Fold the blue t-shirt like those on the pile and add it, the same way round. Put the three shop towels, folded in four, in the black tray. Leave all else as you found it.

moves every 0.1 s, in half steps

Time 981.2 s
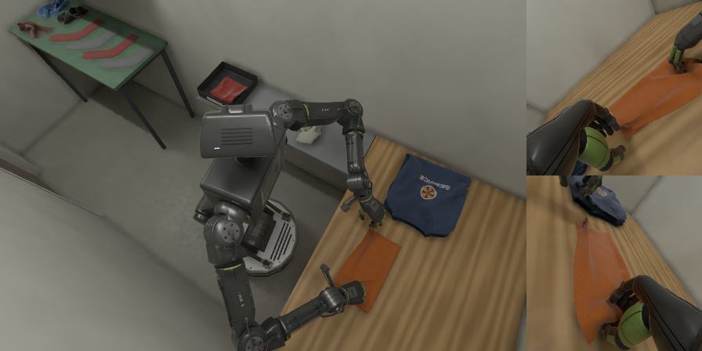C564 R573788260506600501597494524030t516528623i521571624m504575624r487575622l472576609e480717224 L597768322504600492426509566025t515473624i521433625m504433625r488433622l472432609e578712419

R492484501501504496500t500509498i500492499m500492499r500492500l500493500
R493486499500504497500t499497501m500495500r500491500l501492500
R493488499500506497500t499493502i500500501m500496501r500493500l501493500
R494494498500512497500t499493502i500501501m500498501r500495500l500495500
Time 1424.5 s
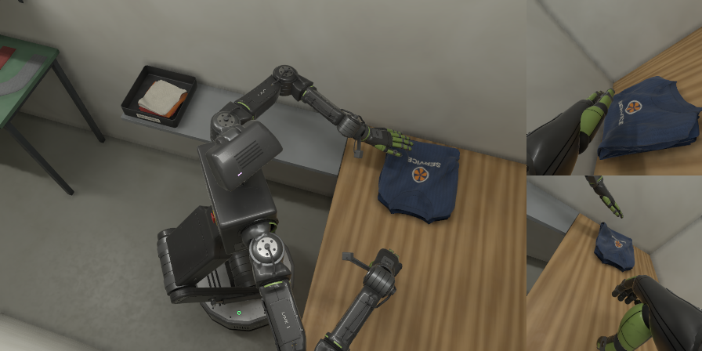C562 R588811335500600500561500579070t515504624i521589626m504589625r488590621l472591608e525771259 L613823447528596501404528498030t555396574i527357597m504346602r482355598l461379588e520781500

L528530529501482492500
L526534530501482494500
L528536529501482494500
L529538531501482492500
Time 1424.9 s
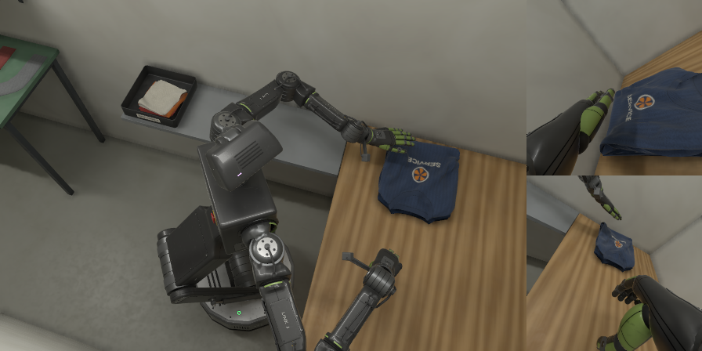C562 R588810335500600500561500579070t515504624i521589626m504589625r488590621l472591608e525771259 L620830454532595506406532486030t555396574i527357597m504346602r482355598l461379588e522786497

L528538529501484492500
L528540529501484492500
L528542529501482492500
L528544529503482493500e516526471
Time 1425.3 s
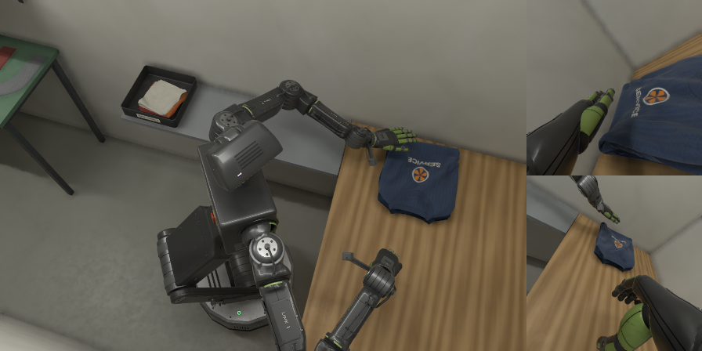C562 R588810335500600500561500579070t515504624i521589626m504589625r488590621l472591608e525771259 L627840460536593512411538474030t555396574i527357597m504346602r482355598l461379588e525793492

L526542526501484494500e516524471
L522540524501484494500e514524471
L518534522501486494500
L514526517501490494500
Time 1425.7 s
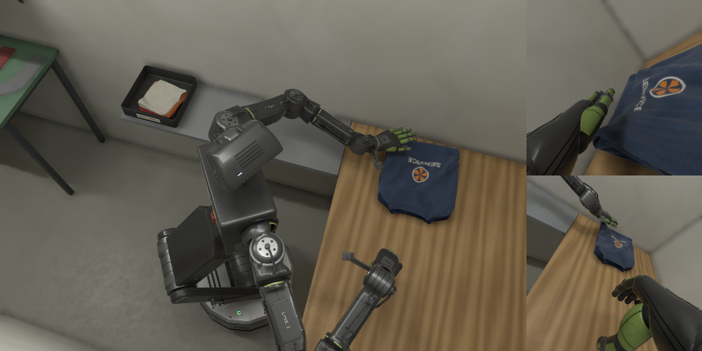C562 R588810335500600500561500579070t515504624i521589626m504589625r488590621l472591608e525771259 L633849465537591516416541464030t555396574i527357597m504346602r482355598l461379588e528798486

L510516510
L502506506500498497500
L498498501
hold
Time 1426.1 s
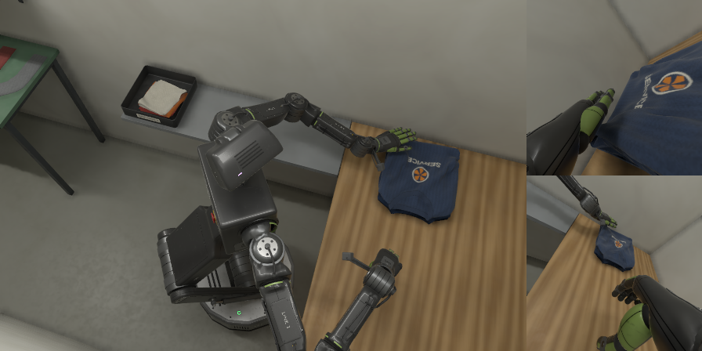C562 R588811335500600500561500579070t515504624i521589626m504589625r488590621l472591608e525771259 L634851467539590518418543462030t555396574i527357597m504346602r482355598l461379588e528800484

hold
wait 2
L498502501
L498506501
L497510502
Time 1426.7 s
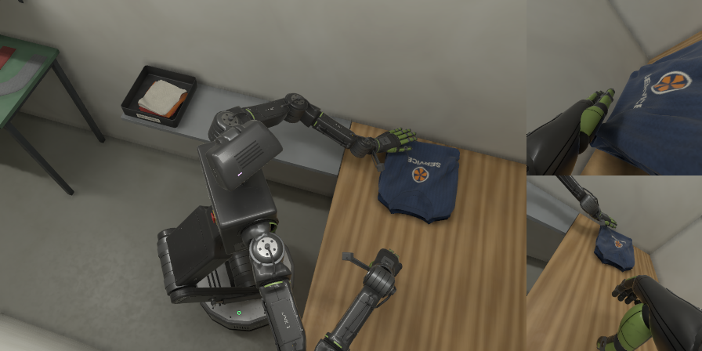C562 R588810335500600500561500579070t515504624i521589626m504589625r488590621l472591608e525771259 L634852466539590518418543462030t555396574i527357597m504346602r482355598l461379588e528801484

L497510502
L498510501
L497510500
L497510500
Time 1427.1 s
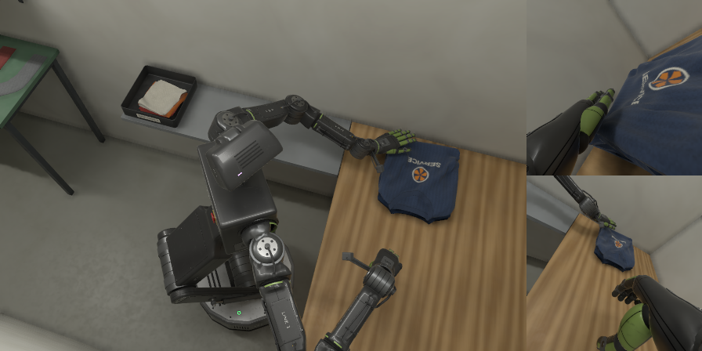C562 R588810335500600500561500579070t515504624i521589626m504589625r488590621l472591608e525771259 L634855466539590518418543462030t555396574i527357597m504346602r482355598l461379588e528802483

L497508502
L497508502
L498510501
L498510501
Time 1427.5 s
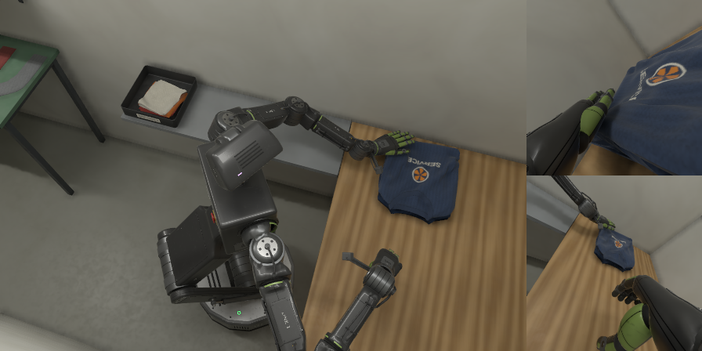C562 R588810335500600500561500579070t515504624i521589626m504589625r488590621l472591608e525771259 L634857467539590518418543462030t555396574i527357597m504346602r482355598l461379588e528803482

L498508501
L498508501
L497510500
L497510500
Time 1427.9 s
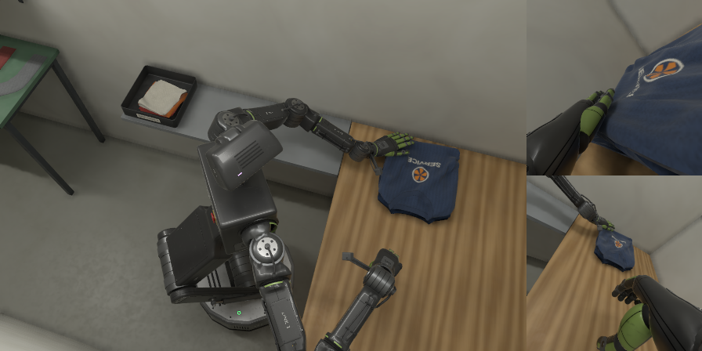C562 R588810335500600500561500579070t515504624i521589626m504589625r488590621l472591608e525771259 L634860467539590518418543462030t555396574i527357597m504346602r482355598l461379588e528805481

L498508501
L498508501
L497510502
L497510502
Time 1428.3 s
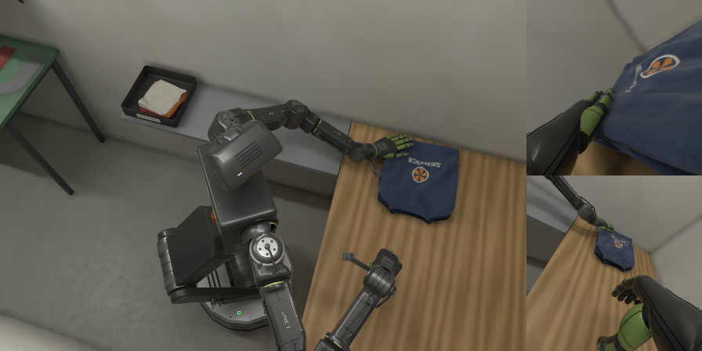C562 R588810335500600500561500579070t515504624i521589626m504589625r488590621l472591608e525771259 L634862466539590518418543462030t555396574i527357597m504346602r482355598l461379588e528806480

L498508501
L498508501
L498510501e505498494
L497510500
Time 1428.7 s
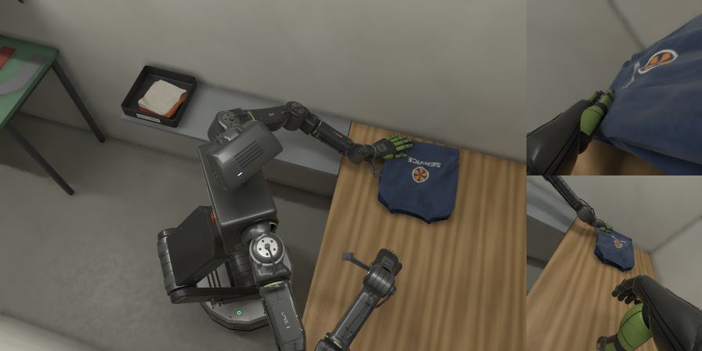C562 R588810335500600500561500579070t515504624i521589626m504589625r488590621l472591608e525771259 L634865467539591518418543462030t555396574i527357597m504346602r482355598l461379588e528806479

L497508500
L497512500
L498510501
L498510501
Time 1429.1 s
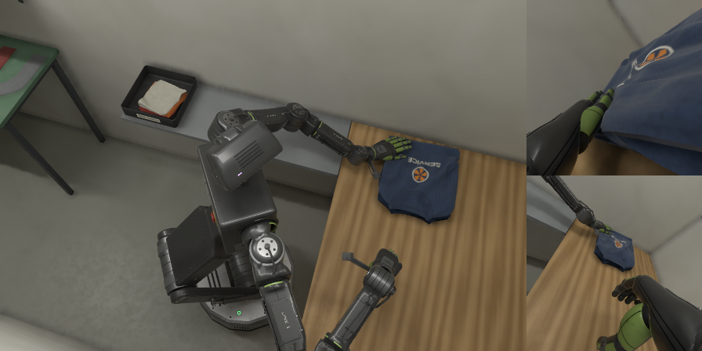C562 R588810335500600500561500579070t515504624i521589626m504589625r488590621l472591608e525771259 L634867466539590518418543462030t555396574i527357597m504346602r482355598l461379588e529807478

L497510502l499497496
L497510502l499497496
L497512502l499500498
L497514502t501501501l499499498
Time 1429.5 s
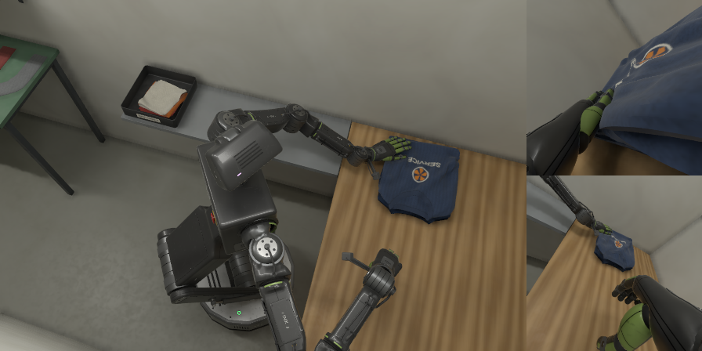C562 R588810335500600500561500579070t515504624i521589626m504589625r488590621l472591608e525771259 L634868466539590518418543462029t555396574i527357597m504346602r483355597l461378587e529808478

L497516502r500501500l499499497
L497516502l499499496
L495518503l499498495
L495522503r499501501l499497493
